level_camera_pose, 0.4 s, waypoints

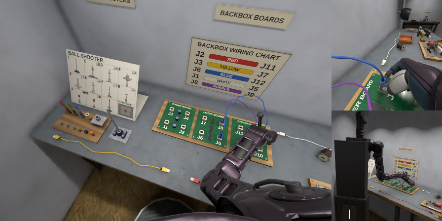R 468 648 348, 16 77 62, 94 7 -33, 4, tips 15 27 105, 15 51 105, 5 37 52, -8 36 47, -18 35 42. Base. Camera 1525, 0 81 59, 100 0 0
R617662337516577562594507467004t500500500i500500500m500500500r500500500l500500500 B500500500

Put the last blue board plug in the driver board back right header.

R617662337517577562594507466012t500494500i500505500m500500501r500499500l501499501
